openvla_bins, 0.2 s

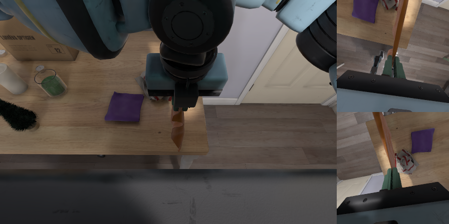R 21 -192 445, 1 55 84, -100 0 1, 2. L 25 -15 336, 0 41 91, 100 0 0, 7. Base. Head 0 58. Camera 1337, 0 -53 -85

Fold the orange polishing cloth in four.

128 128 128 128 128 128 0 128 128 128 128 128 128 16 128 128 128 128 128
